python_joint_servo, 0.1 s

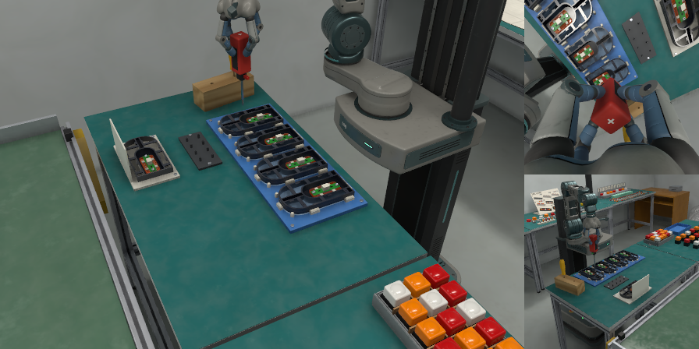R joints 81 -64 -6 108 -1 78 64, 371 -245 1070, 0 1 -100, 18 -98 -1, 36, tips 0 -27 156, 26 0 157, 0 27 156, -28 0 156. Torso joints 582. Base. Camera 936 941 1675, -37 -69 -62, -88 47 -1
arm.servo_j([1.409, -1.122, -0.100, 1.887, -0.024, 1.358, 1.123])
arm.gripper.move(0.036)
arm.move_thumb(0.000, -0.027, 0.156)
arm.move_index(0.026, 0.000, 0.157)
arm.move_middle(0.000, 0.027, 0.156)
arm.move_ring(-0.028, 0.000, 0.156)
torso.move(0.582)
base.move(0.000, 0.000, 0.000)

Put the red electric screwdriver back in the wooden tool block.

arm.servo_j([1.437, -1.007, -0.007, 1.785, -0.003, 1.364, 0.989])
arm.gripper.move(0.020)
arm.move_thumb(0.000, -0.006, 0.146)
arm.move_index(-0.008, -0.009, 0.136)
arm.move_middle(0.001, 0.001, 0.142)
arm.move_ring(0.005, -0.010, 0.137)
